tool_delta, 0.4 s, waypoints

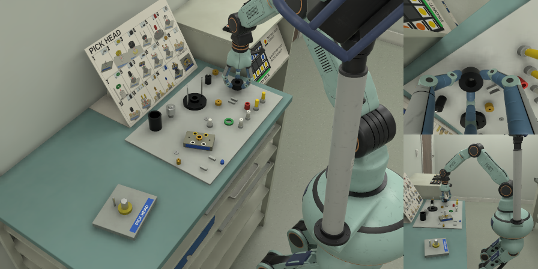R 140 1000 1288, 0 100 1, -10 1 -100, 38, tips 0 -27 146, 23 13 146, -24 14 146. Base. Camera 1041, 1 70 71, 100 -1 0

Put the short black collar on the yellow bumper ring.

R467566477500500500485t500516494i479488490m520489491 B500500500
